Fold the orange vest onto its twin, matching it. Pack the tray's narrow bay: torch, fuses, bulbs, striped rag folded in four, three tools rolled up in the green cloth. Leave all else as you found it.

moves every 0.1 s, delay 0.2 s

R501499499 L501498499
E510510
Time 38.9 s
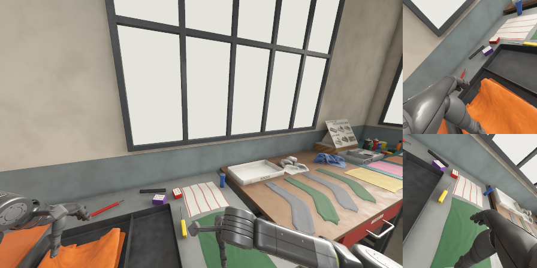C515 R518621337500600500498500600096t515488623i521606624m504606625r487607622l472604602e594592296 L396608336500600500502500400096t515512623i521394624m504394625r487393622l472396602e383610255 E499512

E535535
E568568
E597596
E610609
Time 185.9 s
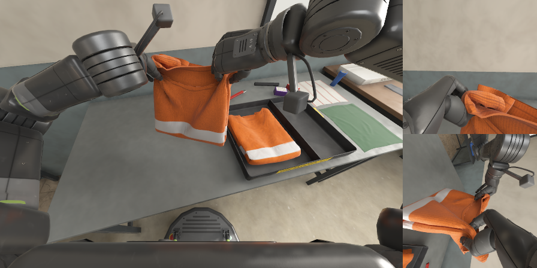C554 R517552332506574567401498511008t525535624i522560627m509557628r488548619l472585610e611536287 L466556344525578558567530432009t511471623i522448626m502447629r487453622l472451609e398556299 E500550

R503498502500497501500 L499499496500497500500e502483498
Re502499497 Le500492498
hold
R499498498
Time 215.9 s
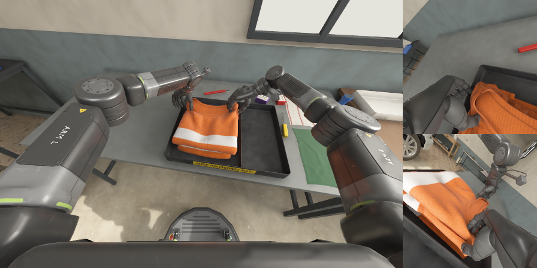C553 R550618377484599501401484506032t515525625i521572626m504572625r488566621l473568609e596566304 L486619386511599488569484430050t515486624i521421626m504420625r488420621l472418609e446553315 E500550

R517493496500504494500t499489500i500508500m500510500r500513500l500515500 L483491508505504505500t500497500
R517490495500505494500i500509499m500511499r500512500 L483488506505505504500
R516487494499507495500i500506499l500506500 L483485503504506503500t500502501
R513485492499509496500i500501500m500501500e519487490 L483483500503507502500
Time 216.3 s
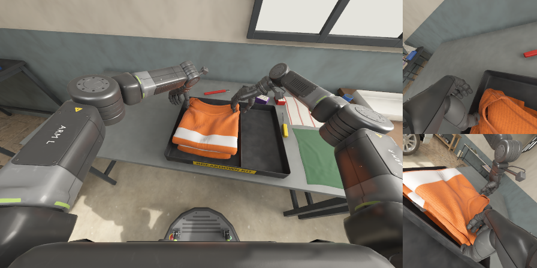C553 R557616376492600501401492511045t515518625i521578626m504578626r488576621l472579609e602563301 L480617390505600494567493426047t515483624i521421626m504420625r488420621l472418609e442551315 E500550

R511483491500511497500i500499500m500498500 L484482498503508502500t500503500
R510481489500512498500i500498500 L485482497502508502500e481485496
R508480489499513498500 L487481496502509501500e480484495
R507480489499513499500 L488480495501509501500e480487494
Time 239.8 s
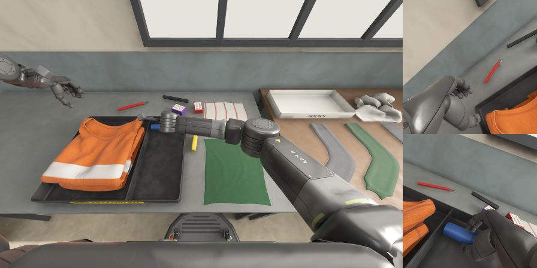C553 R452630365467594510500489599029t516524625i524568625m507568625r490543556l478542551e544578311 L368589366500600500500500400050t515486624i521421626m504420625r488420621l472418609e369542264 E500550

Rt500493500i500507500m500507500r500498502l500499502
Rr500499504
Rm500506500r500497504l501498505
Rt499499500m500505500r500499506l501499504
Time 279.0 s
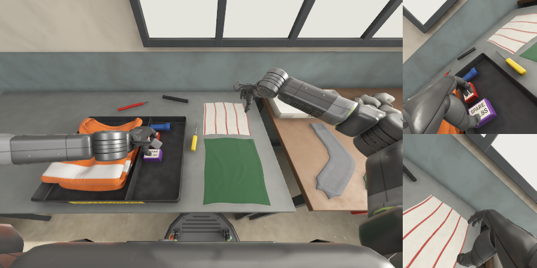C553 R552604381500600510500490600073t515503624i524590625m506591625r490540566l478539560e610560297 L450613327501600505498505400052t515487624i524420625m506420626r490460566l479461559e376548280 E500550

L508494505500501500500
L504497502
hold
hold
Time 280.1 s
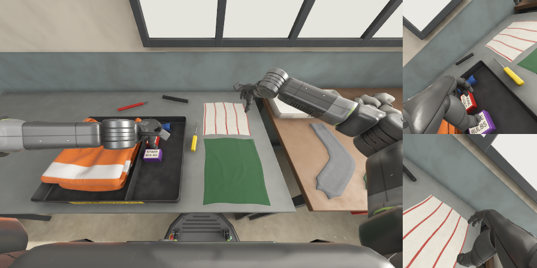C553 R552605381500600510500490600073t515503624i524590625m506591625r490540566l478539560e610560296 L454611331501600505497505400052t515487624i524420625m506420626r490460566l479461559e378547284 E500550

R501499499t500504500i500497500m500496500 L505499503t500496500i500504500m500504500
R502499500500499500500t500509500i500491500m500490500 L509499507500501500500t500495500i500505500m500505500
R504500501500498500500t500512500i500488500m500488500 L515499512t500495500m500505500
R506500501499498500500t500511500i500489500m500488500 L520499517500502500500t500496500i499502500
R507501501499497500500t500509500i500495500m500495500 L526499522500502500500t501485497i499507499m500507498r500500498l500500498
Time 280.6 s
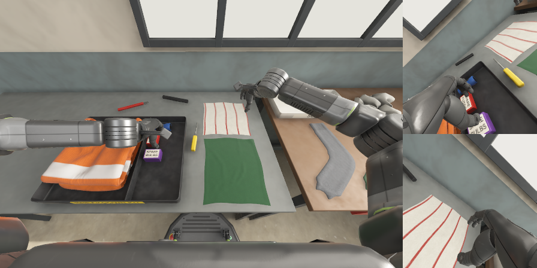C553 R553604381500600510500490600065t515507625i524586626m506586625r490540566l478539560e610560296 L456611332501600505496505400046t515484624i524424625m506423626r490460566l479461559e380547286 E500550

R507502502499497500500t500503500i500496500m500496500 L529499526500502500500t500498500i500501500m500502500r499500500l501500500e528497528
R507504502499497500500t500502500 L531499528500502500500t500503500m500499500r500500501l500500501e531496528
R508505502499497500500t500506499i499495499m500495499r500500499l501500499 L532499530500502500500
R507506502499497500500t499501500i500499500m500499500r500500501l501500500 L531499529499503500500m500498500
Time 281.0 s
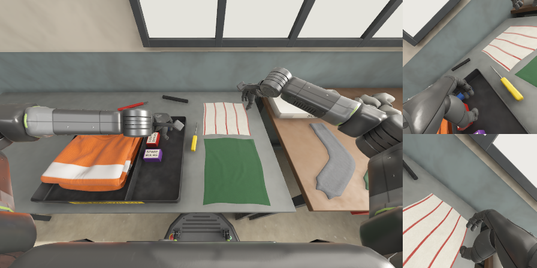C553 R555605382499600508496492600043t515518625i524576626m506576625r490540566l478539560e611560295 L465611341500600504494504400030t516474623i523429625m506429625r490460565l479461558e388546295 E500550

R506508503499497500500i500501500 L531500529i500499500
R505509503499497500500r500500501 L530499529500502500500
R505510503499497500500t500499500 L530500530500502500500
R504511503498497499500m500501500 L530500531500503500500e534500517
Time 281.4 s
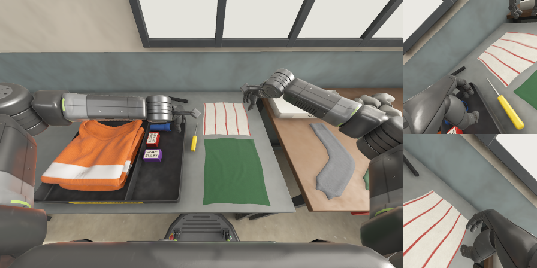C553 R558609383499600506491493599039t515520624i524574625m506573625r490540566l479539560e611562295 L479611354500600503490503401040t515480624i524426625m506426625r490460566l478461560e404547307 E500550

R503512503498497499500 L529501530e534500515
R502513503499497500500 L528501530500502500500e534502513
R501514504499498500500 L528503530500502500500e536506512
R500516503499498500500 L526511529500502500500e535511510
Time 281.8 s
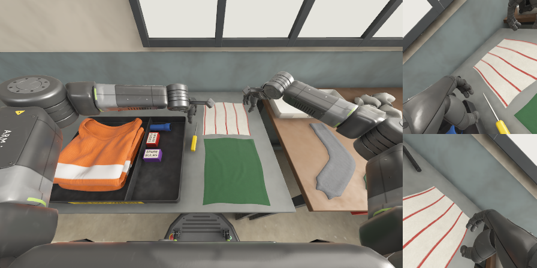C553 R559613384500600504487496599040t515519624i524574625m506574625r490540567l479539560e611563295 L490612365500600502487502401040t515480624i524426625m506426625r490460566l478461560e414547312 E500550

R500518504499498500500 L523519527500502500500e535515508
R501519503499498500500 L520525525
R500519503499499499500 L518528522500501500500
R499518502499499499500 L514527518
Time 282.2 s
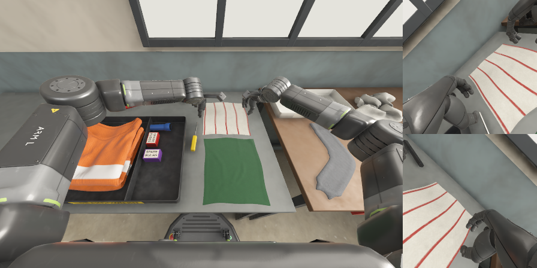C553 R560621386499600502484498599040t515519624i524574625m506574625r490540567l479539560e608566296 L501617379499600500484500401040t515480624i524426625m506426625r490460566l478461560e431552316 E500550

R498515502499499500500 L511523515500501499500
R499511501 L508517511
R499508500 L505512507
R499503500 L502505503
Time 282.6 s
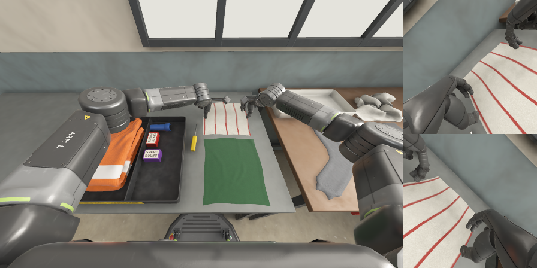C553 R560629388500600500483500598040t515519624i524574625m506575625r490540567l479539560e606569297 L507628386500600500483500401040t515480624i524426625m506426625r490460566l478461560e441559316 E500550

L500502501
hold
hold
hold
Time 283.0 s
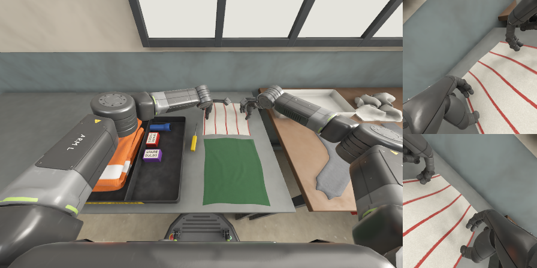C553 R560630388500600500482500598040t515519624i524574625m506575625r490540567l479539560e605569297 L509630388500600500483500401040t515480624i524426625m506426625r490460566l478461560e443561316 E500550

hold
hold
R498498499 L499498499
hold
R498498499
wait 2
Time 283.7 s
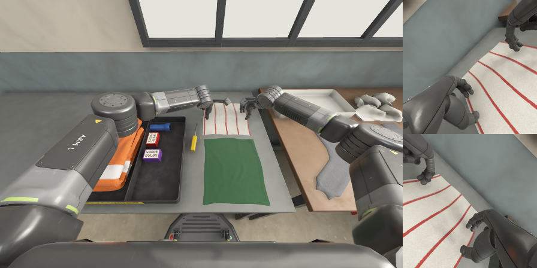C553 R560630388500600500483500598040t515519624i524574625m506575625r490540567l479539560e605569297 L509630388500600500483500401040t515480624i524426625m506426625r490460566l478461560e443561316 E500550

R499499499
R499501499 L499500499
R499502499 L499502499
R499502498 L499503498
R499502498 L499502498
R499503499 L499502499
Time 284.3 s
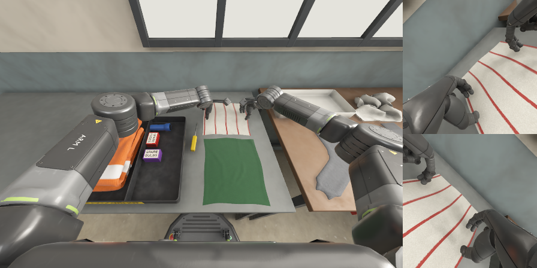C553 R560631388500600500483500598040t515519624i524574625m506575625r490540567l479539560e605570297 L509631388500600500483500401040t515480624i524426625m506426625r490460566l478461560e443561316 E500550

R499503499 L499502499
R499502499 L499503499
R499502499 L499503499
R499502499 L499503499
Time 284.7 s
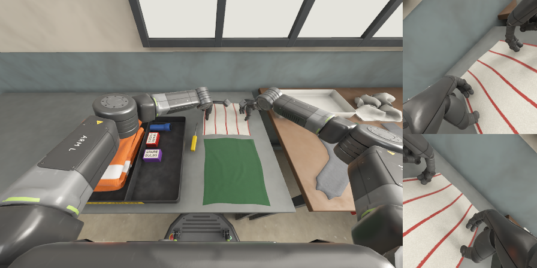C553 R560633388500600500483500598040t515519624i524574625m506575625r490540567l479539560e605571297 L509632388500600500483500401040t515480624i524426625m506426625r490460566l478461560e444562316 E500550

R499502499 L499502499
R500502499 L499502499
L499502499
R500503499 L499503499
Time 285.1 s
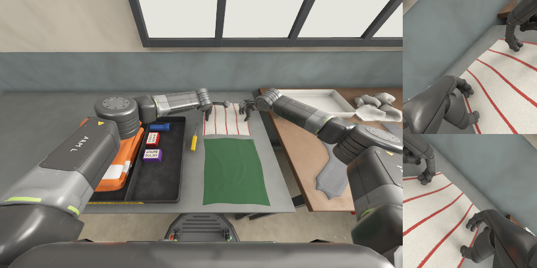C553 R560634388499600500483500598040t515519624i524574625m506574625r490540567l479539560e605571297 L509634388500600500483500401040t515480624i524426625m506426625r490460566l478461560e444563316 E500550

hold
L499503499t500500501
hold
hold
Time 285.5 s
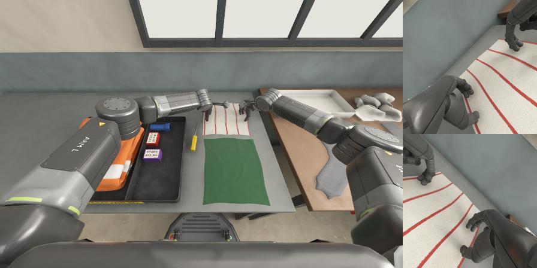C553 R560634388499600500482500598040t515519624i524574625m506574625r490540567l479539560e604571298 L509634388500600500483500401040t515480624i524426625m506426625r490460566l478461560e444564316 E500550

Rt500505500i500495500m500496500 Lt500495500i500504500m500504500
hold
R499502499i500495500m500496500 L498503499t500495500i500504500m500504500
Rt500505500i500495500m500496500 L498502499t501495500i500504500m500504500
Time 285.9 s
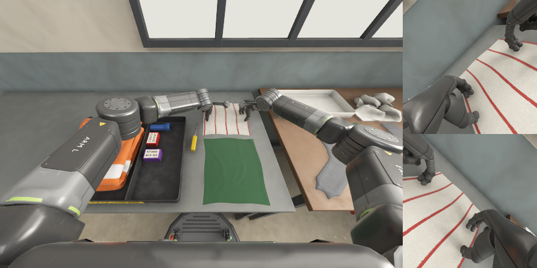C553 R560634389499600500483500598039t515519624i524573625m506574625r490540567l479539560e604571298 L509634388500600500483500401038t515480625i524426625m506427625r490460566l478461560e445564317 E500550

Ri500495500m500496500 L498502500t501495500i500504500m500504500
Rt501505500i500495500m500496500 Lt501495500i500504500m500504500
Rt501505500i500495500m500496500 Lt501495500i500505500m500504500
Rt501505500i500495500m500496500 Lt501494500i500505500m500504500
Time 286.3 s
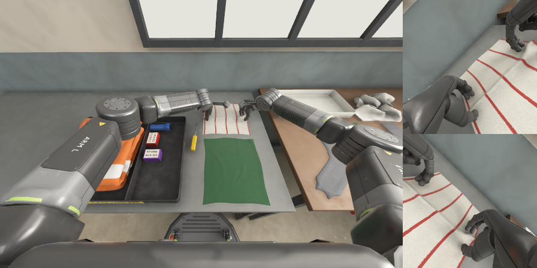C553 R560634389499600500483500598028t514523624i524566625m506567625r490540567l479539560e604571298 L509634388500600500483500401028t514475625i524432625m506433625r490460566l478461560e445564317 E500550

Rt500505500i500494500m500496500 Lt501494500i500505500m500504500
Rt500505500i500494500m500496500 Lt501494499i500505500m500504500
Rt500505500i500494500m500496501 Lt500494499i500505500m500504500
Rt500506500i500494500m500496501 Lt500495500i500505500m500504500
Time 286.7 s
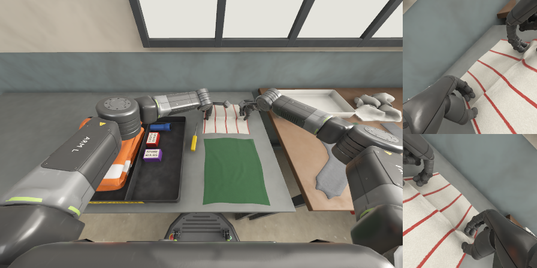C553 R560634389499600500483500598018t515528625i524560626m506562625r490540567l479539560e604571298 L509634388500600500483500401017t515470625i524438625m506438625r490460566l478461560e445564317 E500550

Rt500506500i500494500m500495500 Li500505500m500504500
Rt500506500i500493500m500494500 Lt500496500i500505500m500504500
Rt500506500i500493499m500494500 L498503499500500501500t500495500i499506500m500505500
Rt501506500m500494500 L498503499t500495500i499506500m500505500
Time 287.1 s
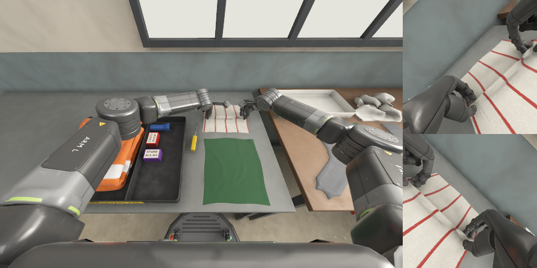C553 R560634388499600501482499598007t515533625i524553626m506557626r490540567l479539560e604571298 L509634388500600500483500401008t515465625i524443626m506442625r490460566l478461560e445564316 E500550

Rt501507499i499497499m500494499 Lt500494500i499507499m500505500
Rt501505499i499499500m500497499 Lt500493500i500507498m500505500
Rt502518494i497493497m499492496r500500498l500500499 Lt500497499m500506499
Rt504531487i495486494m498486492r500500497l500500497 L498503499t501489496i498506498m500505497
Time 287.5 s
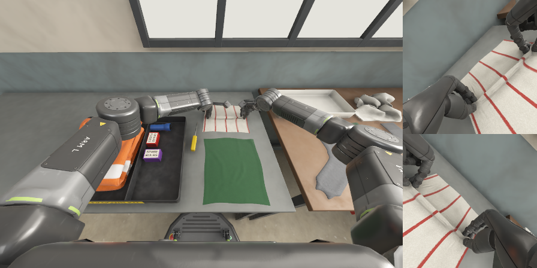C553 R560633389499600501482499598000t515536626i525550626m507552626r490540567l479539560e604571298 L509634388500600501483501402000t515462626i524449626m506447626r490460566l478461560e445563317 E500550

Rt505540480i493482492m497482489r500500497 Lt502475490i495512495m499511494r500500497l501500498
Rm498482489r500500497l501500497 Lt504463482i493517492m498515490
R501502499i493486493r500500497 L497502499t505460480i493518491m497516490r500500497l501500497
Ri493485493r500500497l501501498 Lr500500497l501500497
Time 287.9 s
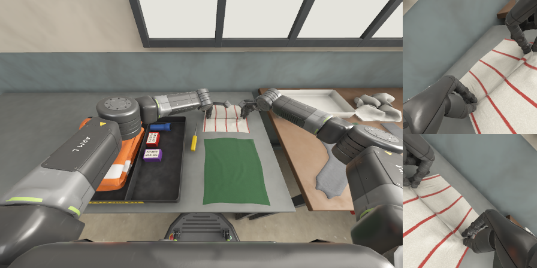C553 R559633389499600501482499598000t514537625i525546624m507551626r490540563l479539557e604571298 L509634388500600500483500402000t514461625i524451625m507450625r490460564l479461559e445563317 E500550

Rm498481489r500500497l500500498 Li493516492m498516491
Ri494483491l500500498 L496503499r500500497l500500498
R502503498t507539480r500501497l500500498 Lr499500497l500500498
Rl500501498 Ll500500498
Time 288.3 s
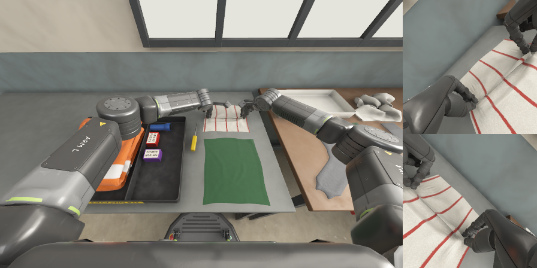C553 R559633388499600501482499598000t513538625i524548625m506551626r490540560l479540554e604571298 L509634388500600500483500402000t514458625i525453625m507450625r491460561l480461556e445563316 E500550

Ri494482491 L496503500r500499497l500499498
R502503499r499501499l500501499 Ll500499498
R502503499499500499500r499501499l500501499
Lr499499499l500499499
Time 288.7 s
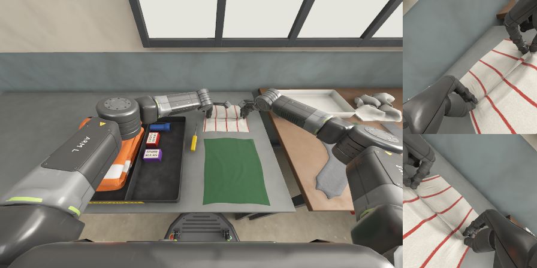C553 R559633388499600501482499598000t513538625i524549625m506551626r490541557l479540552e604571298 L509634388500600500483500402000t514458625i524453625m506450625r490460558l479461553e445563316 E500550

Rr500501499l500501499
Lr500499499l500499499
Rr500501499 Lr500498499
hold
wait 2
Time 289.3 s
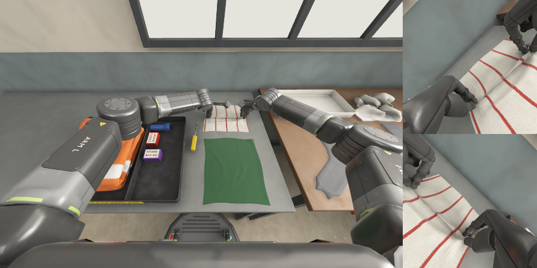C553 R559633388499600500482500598000t513538625i524549625m506551626r490543556l478542551e604571298 L509634388500600500483500402000t514458625i524453625m506450625r490457556l478459551e445564317 E500550

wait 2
R502500499 L496501500
R502497499 L496497500
R501491499501500500500 L496492500501500500500
R500485499502500500500 L497485500502500500500
R500479499 L498479500502500500500
R500477499503501500500 L498476499503500500500
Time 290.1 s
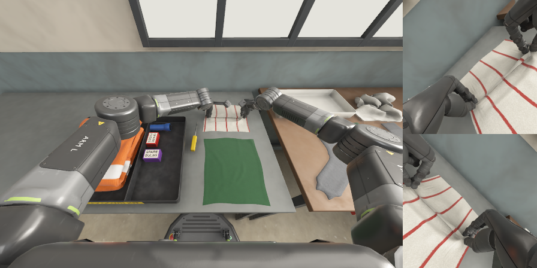C553 R559631388499600501482499598000t513538625i524549625m506551626r490543556l478542551e605570297 L509631388500600501482501402000t514458625i524453625m506450625r490457556l478459551e444562316 E500550

R500475501503500500500 L498475500503500499500
R500475502503500500500 L498475501503500499500
R500475503503500500500 L498475503503500500500
R500476503504500500500 L499475504504500500500e498486501
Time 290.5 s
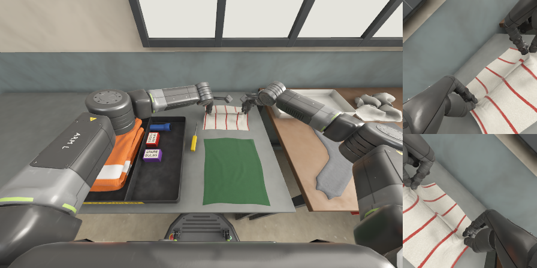C553 R559622389499600505482495598000t513538625i524549625m506551626r490543556l478542551e607567297 L509622388501600505482505402000t514458625i524453625m506450625r490457556l478459551e441558317 E500550

R500476504504500501500 L499476504504500499500
R500476504504500501500 L499475505504500499500
R499477505504500501500 L498477506504500499500
R499477506504500500500 L498477507504500499500
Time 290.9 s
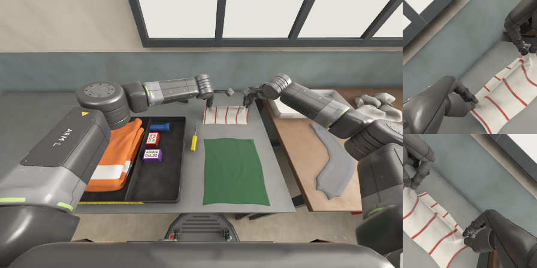C553 R559614390498600509483491598000t513538625i524549625m506551626r490543556l478542551e608565296 L509614390501600509482509402000t514458625i524453625m506450625r490457556l478459551e440554317 E500550

R499479507504500500500 L498480506504500499500
R499483506504500500500 L499483505504500500500
R500487504503500501500 L499487503503500500500
R500490502e501496500 L499491502502500500500
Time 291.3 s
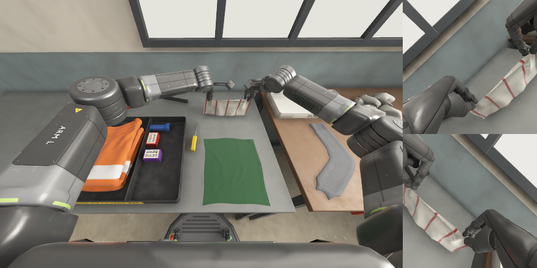C553 R559605394497599515483485597000t513538625i524549625m506551626r490543556l478542551e608563297 L509605394502599515483516403000t514458625i524453625m506450625r490457556l478459551e439550317 E500550

R500494501501500500500e500495501 L499494501
hold
hold
hold
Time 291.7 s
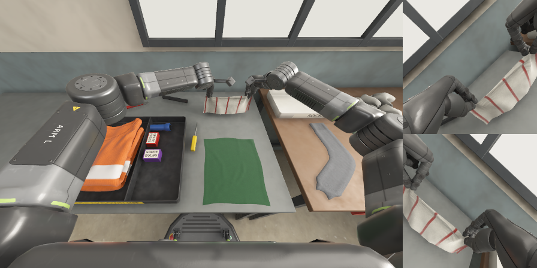C553 R559603395497599517483483597000t513538625i524549625m506551626r490543556l478542551e608561297 L509603395502599517483517403000t514458625i524453625m506450625r490457556l478459551e439549317 E500550

hold
hold
hold
hold
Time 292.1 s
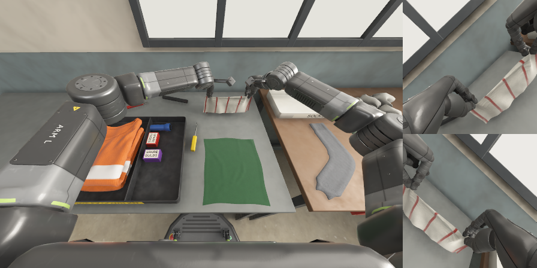C553 R559603395497599517483483597000t513538625i524549625m506551626r490543556l478542551e608561297 L510603395502599517483517403000t514458625i524453625m506450625r490457556l478459551e439549317 E500550

hold
hold
hold
hold
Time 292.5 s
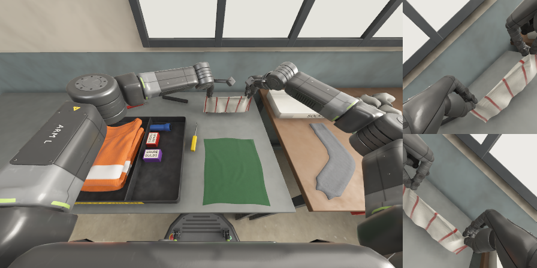C553 R559603395497599517483483597000t513538625i524549625m506551626r490543556l478542551e608561297 L510603395502599517483517403000t514458625i524453625m506450625r490457556l478459551e439549317 E500550

hold
hold
hold
hold
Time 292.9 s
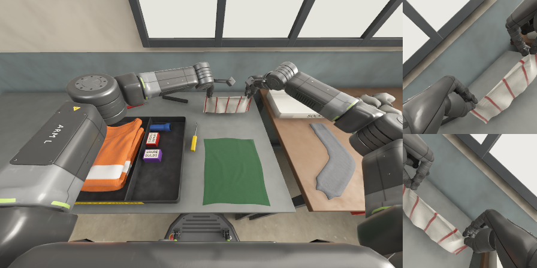C553 R559603395497599517483483597000t513538625i524549625m506551626r490543556l478542551e608561297 L510603395502599517483517403000t514458625i524453625m506450625r490457556l478459551e439549317 E500550

hold
hold
hold
hold
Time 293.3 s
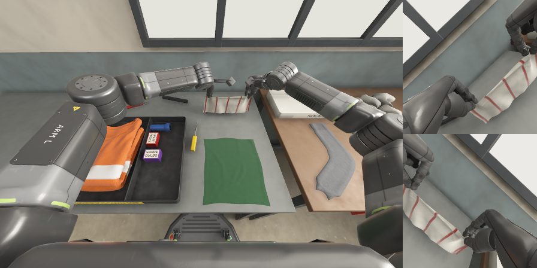C553 R559603395497599517483483597000t513538625i524549625m506551626r490543556l478542551e608561297 L509603395502599517483517403000t514458625i524453625m506450625r490457556l478459551e439549317 E500550

hold
hold
R499497495 L498498495
R499497491 L499497492
R499496487499500500500 L499496487499500499500e494494500
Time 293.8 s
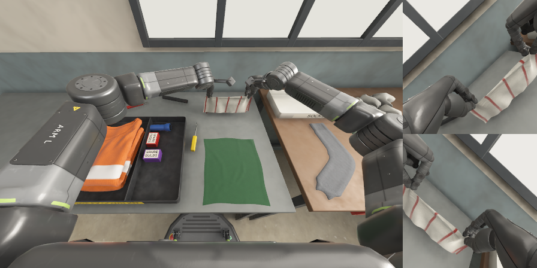C553 R559603395497599517483483597000t513538625i524549625m506551626r490543556l478542551e609561297 L510603395502599517483517403000t514458625i524453625m506450625r490457556l478459551e439549317 E500550

R499495484498500499500 L499496483498500500500
R498494479497500499500 L499495479497500500500
R499494476497500499500 L499495476497500500500
R499495474497500499500 L499495474497500500500
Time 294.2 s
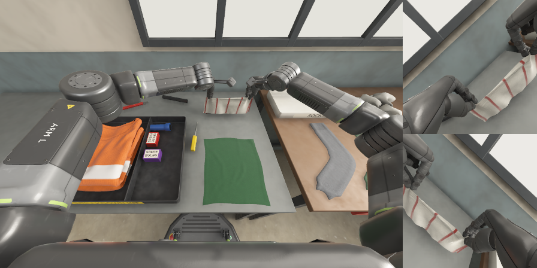C553 R559602390497599516483484597000t513538625i524549625m506551626r490543556l478542551e611561295 L510602390503599516483516403000t514458625i524453625m506450625r490457556l478459551e436547317 E500550

R499496473496500499500 L499496473497500501500
R498497473 L499497473496500501500
R499498473496499500500 L499498473496500500500
R499499473496499500500e510495489 L499499474497500500500e494495499
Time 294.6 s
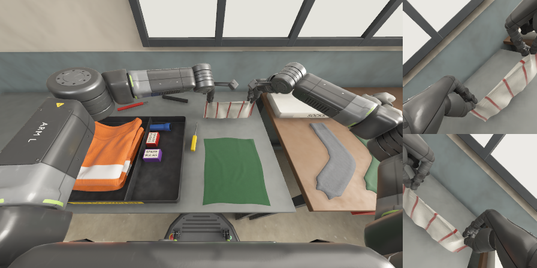C553 R559600379498599511483489598000t513538625i524549625m506551626r490543556l478542551e616559290 L510600379502599511483511402000t514458625i524453625m506450625r490457556l478459551e432545316 E500550

R499499473496500499500e509494490 L499499474497500501500e495494499
R499500473497500499500 L499500473497500501500e496495499
R499500473497500499500 L499501473497500500500
R499501474497500499500 L499501473496500500500
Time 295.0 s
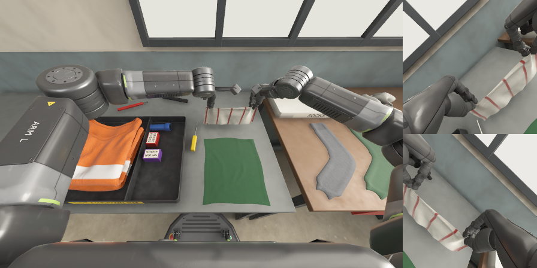C553 R559600370499600507483493598000t513538625i524549625m506551626r490543556l478542551e619558286 L510600370502600507483508402000t514458625i524453625m506450625r490457556l478459551e430543316 E500550

R499502476496500499500 L499503476496500501500
R499509487495500499500 L499509487495500501500
R499515500495500500500 L499516500495500501500
R499520510496500500500 L499520510496500501500
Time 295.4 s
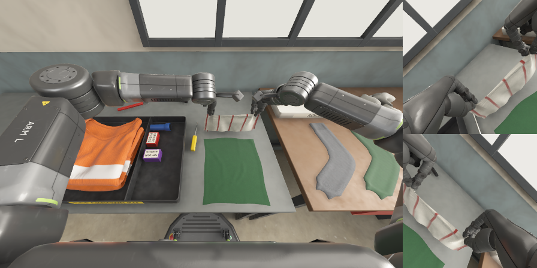C553 R559601360500600503483497598000t513538625i524549625m506551626r490543556l478542551e622558282 L510601360501600503483503402000t514458625i524453625m506450625r490457556l478459551e428543316 E500550

R499519515496500499500 L499519515497500501500
R499517518496500499500 L499517518497500500500
R499515520496500499500 L499515520496500500500e512507502
R499514521497500499500 L499514521496500501500
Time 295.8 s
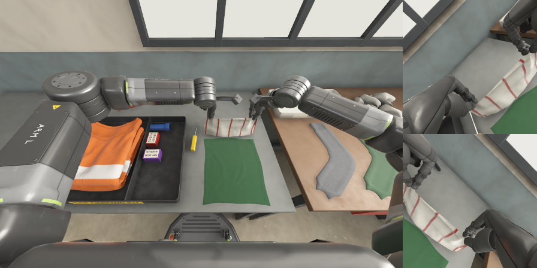C553 R559609363501600495483505598000t513538625i524549625m506551626r490543556l478542551e619561287 L510610363500600496483496402000t514458625i524453625m506450625r490457556l478459551e431549317 E500550

R499514521496500499500 L499513521496500501500
R499515520496500499500 L499515520496500501500
R499516519496500499500 L499516519496500500500
R500516518497500499500 L499517518496500500500
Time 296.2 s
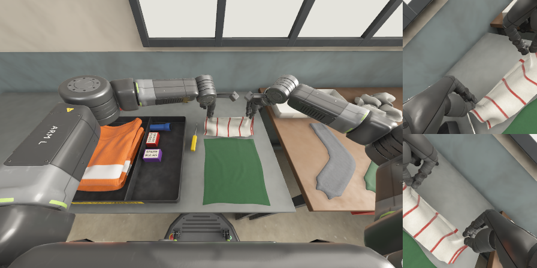C553 R559615371502600490483510598000t513538625i524549625m506551626r490543556l478542551e614562291 L510615370499600491483491402000t514458625i524453625m506450625r490457556l478459551e435551317 E500550

R500517518497500499500e482504514 L499518517497500500500
R499518516497500499500e482504514 L499518517497500501500
R499518515497500499500 L499519516497500501500
R499517513497500499500 L499518513
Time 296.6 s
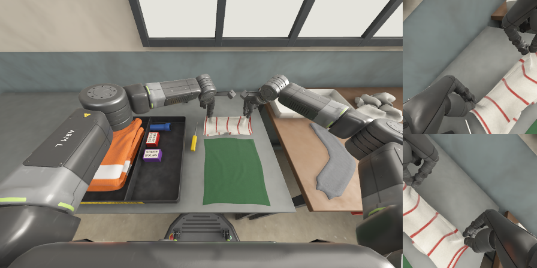C553 R559622378502599485483516597000t513538625i524549625m506551626r490543556l478542551e607565297 L510622378498599485483484403000t514458625i524453625m506450625r490457556l478459551e442556317 E500550

R500514511 L499514511498500500500
R499510508499500500500 L499510507
R500507505499500500500 L499507504
R499503502 L499503502
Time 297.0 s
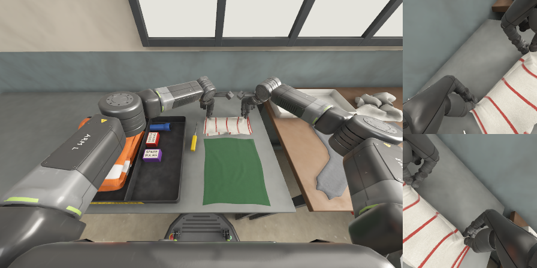C553 R558629384504598481483520597000t513538625i524549625m506551626r490543556l478542551e600567301 L510630384497598481483480403000t514458625i524453625m506449625r490457556l478459551e449561316 E500550

L499501500500500500500
R499499499
hold
hold
